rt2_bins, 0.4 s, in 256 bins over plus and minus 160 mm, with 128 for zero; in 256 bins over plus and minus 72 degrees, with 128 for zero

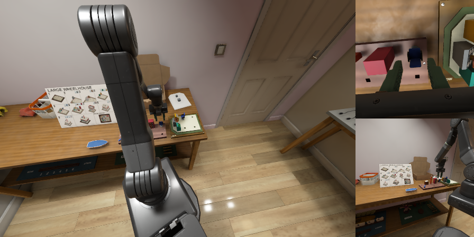R 416 -201 100, 0 0 -100, -36 -93 0, 41. Base. Camera -101 -40 716, 56 -33 -76, -50 -87 0

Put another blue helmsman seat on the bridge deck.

0 128 128 112 128 128 128 161 128 128 128
